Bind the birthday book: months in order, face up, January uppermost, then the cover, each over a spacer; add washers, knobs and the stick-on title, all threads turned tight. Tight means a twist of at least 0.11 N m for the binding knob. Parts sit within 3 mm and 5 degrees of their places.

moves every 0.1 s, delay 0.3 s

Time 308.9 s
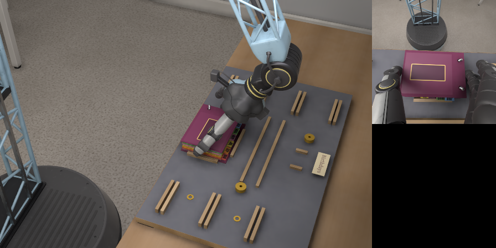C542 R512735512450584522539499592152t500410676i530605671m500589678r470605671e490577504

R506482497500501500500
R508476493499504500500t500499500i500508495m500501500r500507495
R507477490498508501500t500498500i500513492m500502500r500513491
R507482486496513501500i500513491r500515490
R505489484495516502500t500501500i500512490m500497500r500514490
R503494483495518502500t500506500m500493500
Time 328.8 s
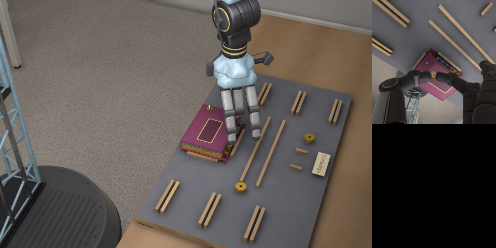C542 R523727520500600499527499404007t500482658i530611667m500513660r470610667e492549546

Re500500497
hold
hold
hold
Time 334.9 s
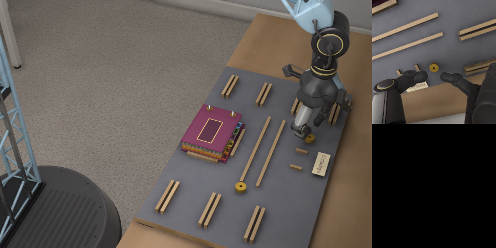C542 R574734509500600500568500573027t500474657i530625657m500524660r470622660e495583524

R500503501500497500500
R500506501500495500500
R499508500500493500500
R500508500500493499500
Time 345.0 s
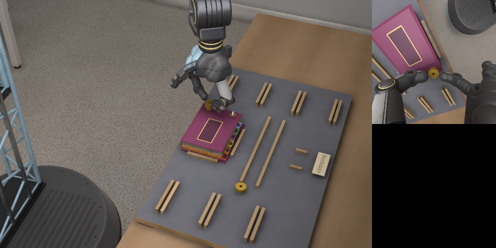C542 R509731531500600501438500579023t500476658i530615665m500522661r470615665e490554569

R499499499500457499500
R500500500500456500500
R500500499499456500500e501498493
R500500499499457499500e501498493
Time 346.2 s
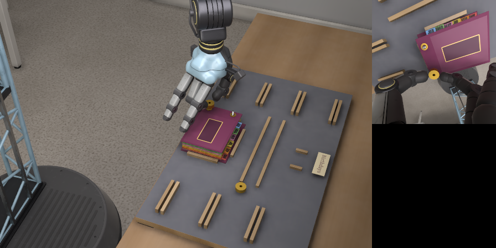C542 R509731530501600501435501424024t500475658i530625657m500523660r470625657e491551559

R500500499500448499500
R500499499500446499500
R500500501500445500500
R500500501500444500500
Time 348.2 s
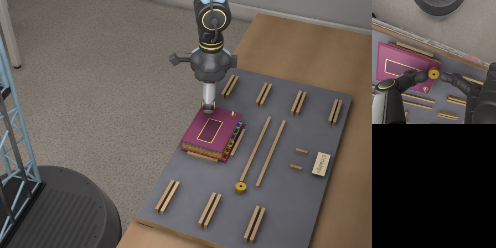C542 R509731531500600501508499600024t500475658i530625657m500523660r470625657e490548529

R500500499500462500500t500502500m500498500
R500499500500478500500t500505500m500495500
hold
R500500500t500504500m500495500
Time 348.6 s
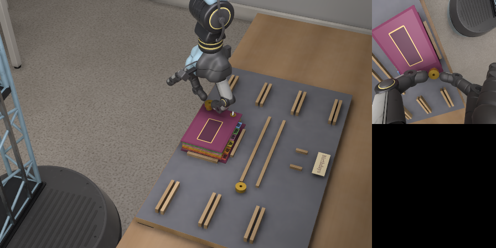C542 R509731531500600501430500572024t500475658i530625657m500523660r470625657e490548527

Rt500499500m500499500
Rt500500499i500497502m500497498r500496503
Ri500495504r500493506
Rt500502499i500493506m500496498r500493506
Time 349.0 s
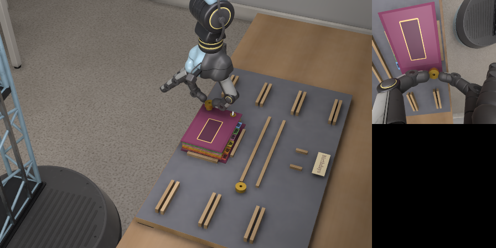C542 R509731531500600501417500556018t500478658i530625657m500520661r470625657e490548526

R500500500500511500500i500493506r500493505
R500500500500526500500i500492506r500493505
R500500500500541500500i500496503
R501500500500551500500i500497502r500497503
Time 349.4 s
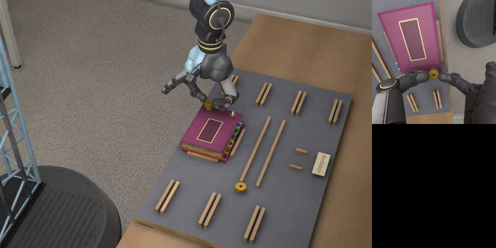C542 R509731531500600501418500557018t500478658i530619662m500519660r470618663e490548526

R501500500500555500500i500497502r500498502
R501500500500556500500
R501500500501556500500r500501499
R502500500501556500500
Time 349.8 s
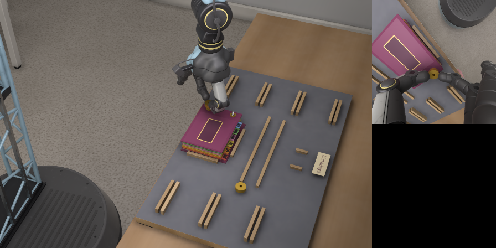C542 R509731531500600501465500594018t500478658i530613666m500519660r470613667e490548529

R502500500500556500500r500500499
R501500500500556500500r500498501
R500500500500556500500
R500500500501555500500
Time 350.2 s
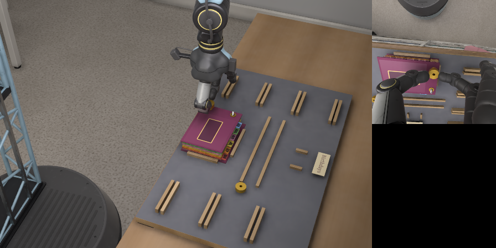C542 R510731531501600501543499591018t500478658i530611668m500519660r470612667e490548531

R500501500501555501500
R500501500501556501500
R501500500500556500500
R500500500500556500500
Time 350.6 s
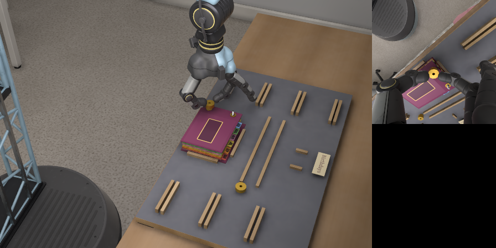C542 R510731531501600501591499542018t500477658i530611668m500519660r470611668e491548534

R500500500500555500500
R500501500501555500500e502503516
R500501500501556500500e502503521
R500501500500559501500e501502524
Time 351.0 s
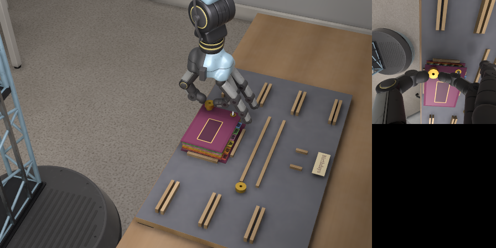C542 R510731530501600501590500456018t500477658i530611668m500518660r470610668e491548537

R499500500500557501500e501505526
R499500500500555501500
R499500500500553500500
R499500500500548500500
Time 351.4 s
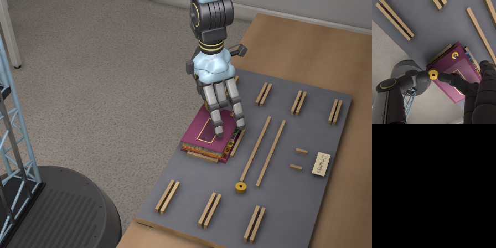C542 R510732530500600501535501406017t500478658i530611668m500518659r470610668e491549544

R499500500500547500500m500497500e499504523
R499500501500546501500
R499500501500545501500
R500500501500544500500
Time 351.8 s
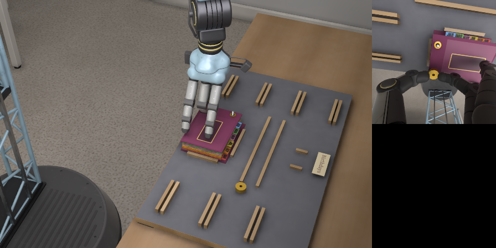C542 R509732530501600501462501407017t500478658i530611668m500518660r470610668e492550554

R500501500500544500500
R500501501501545500500e499503512
R500501501501544501500
R500501501500543501500
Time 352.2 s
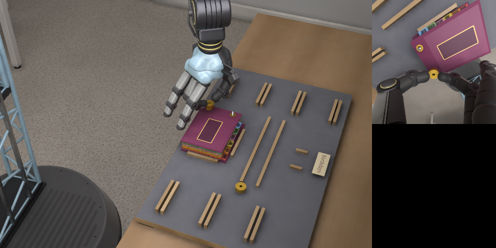C542 R509732530501600501415501448016t500478658i530611668m500518660r470610668e491552562

R500500501500543501500
R500500501500543500500
R500501501500543500500m500498499
R500501501500542500500t500501500m500499500e500504506
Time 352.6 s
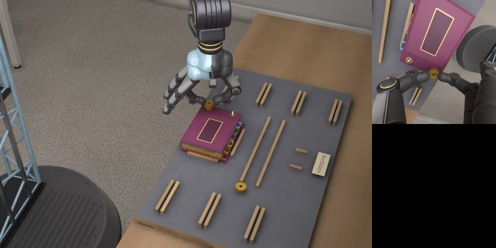C542 R509732530500600501400500508016t500478658i530611668m500518660r470610668e491554566

R500501501500539501500t500499500m500501500
R500500501500526500500
R500500500500509500500t500499500m500502500
R499500499500488500500t500499500m500502500e500501499
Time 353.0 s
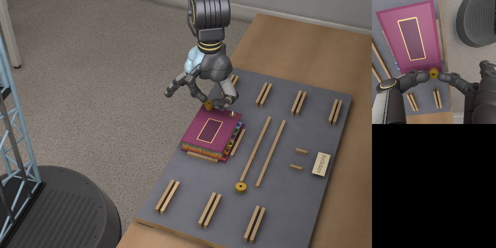C542 R509732531501600501422500563016t500478658i530611668m500518660r470610668e491554567

R500500499500471500500t500497500i500502499m500504500r500502499
R500500500500461500500t500498500i500507495r500508495e500498497
R500500499500457499500t500499500i500510492r500510492e501499495
R500500499500456499500i500509492r500509493
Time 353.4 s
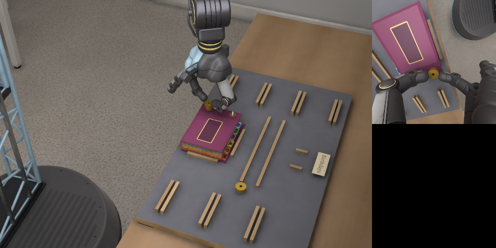C542 R509732531501600500429500570019t500477658i530611668m500520660r470610668e490555568

R500500500500457500500i500507494r500505496
R500500500500457500500
R500499499500457499500r500504496e500496493
R500499498500457499500i500501499
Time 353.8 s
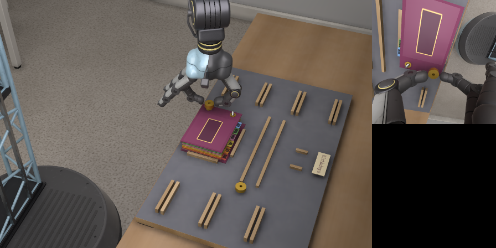C542 R509732531501600501402501519024t500475658i530620661m500523661r470618662e491554566

R500500500499457499500r500504496
R500500500499456499500r500503497
R500500499500455500500
R500500498500455500500
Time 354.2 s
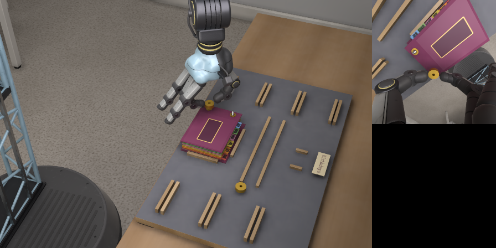C542 R509732530501600501412501453024t500475658i530624657m500523661r470621660e491553564

R501500500500454500500r500503497e501496486
R500500500500454499500
R500500500500452499500r500503497e500494481
R500500499500452500500r500503497e500496479
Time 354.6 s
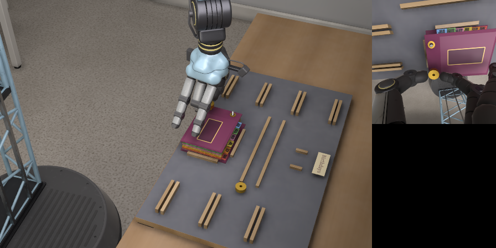C542 R509732530501600501457501410024t500475658i530624657m500523661r470620661e491552558

R501499500500449500500r500503497e500497478
R501499501500446499500r500503497
R500500500500444499500r500503497
R500500500500444499500r500504496
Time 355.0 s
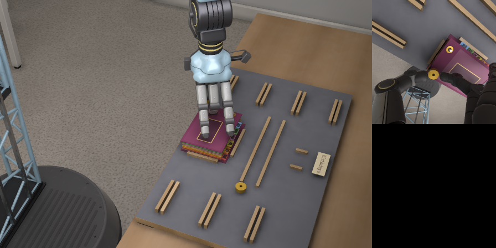C542 R509732530500600501523501403024t500475658i530624657m500523661r470618663e492550550

R500500501499444500500
R500500501499444500500r500506495
R500500501500445500500
R499500500500445500500
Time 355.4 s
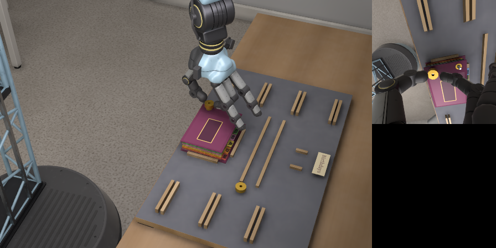C542 R510732530501600501580500440024t500475658i530624657m500523661r470615665e491548539

R499500500500444500500r500505496
R499500500500444500500r500505496
R500500500500445499500r500505496
R499500500500445499500r500504496
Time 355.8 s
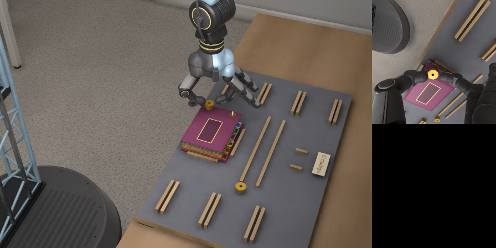C542 R510732531501600501597499525024t500475658i530624657m500523661r470618663e491548535

R499500500499444500500
R499499500499444500500
R500500500500445500500
R499500499500445500500
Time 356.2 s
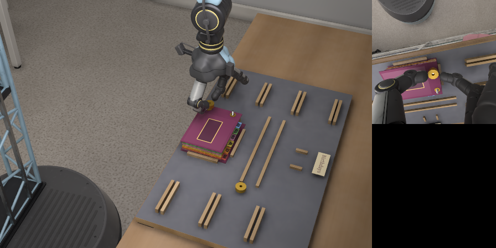C542 R510732531501600501550499586024t500475658i530624657m500523661r470623658e491548532

R499500499500444499500
R499500500500445499500
R500500500500451500500
R500500499499459500500t500501500m500498500
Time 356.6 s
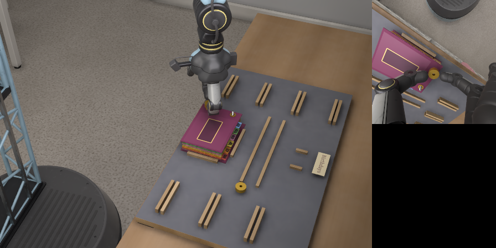C542 R509732531500600501483499599024t500475658i530624657m500523661r470624657e490548529

R500499499500475500500t500505500m500495500
R499499501500490500500m500494500
R500500500t500504500m500494500
Rt500499500m500494500
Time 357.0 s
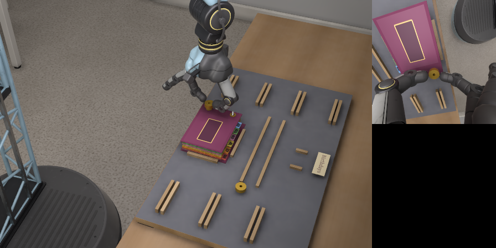C542 R509732531500600501423500564024t500475658i530624657m500523661r470624657e490548527

Rt500500499i500499501m500497498r500499501
Ri500495504m500497498r500495505
Rt500502499i500494505r500493506
R500500500500507500500i500494505r500493506
